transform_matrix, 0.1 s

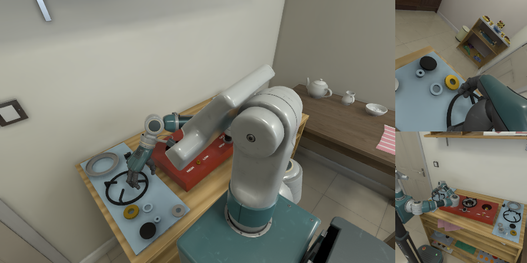R 489 -10 949, 0 1 -100, -11 99 1, 65, tips 15 7 124, 24 87 125, 6 86 125, -10 40 66, -21 39 60. Base. Camera -24 183 1558, 57 -55 -61, -71 -70 -4
matrix: -0.994 -0.110 0.000 0.489 -0.110 0.994 0.008 -0.010 -0.001 0.008 -1.000 0.949; gripper: 0.065; thumb: 0.015 0.007 0.124; index: 0.024 0.087 0.125; middle: 0.006 0.086 0.125; ring: -0.010 0.040 0.066; little: -0.021 0.039 0.060
base: 0.000 0.000 0.000

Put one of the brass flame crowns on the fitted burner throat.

matrix: -0.987 -0.159 0.005 0.474 -0.159 0.987 0.008 0.039 -0.006 0.007 -1.000 0.934; index: 0.024 0.086 0.125; middle: 0.006 0.087 0.125
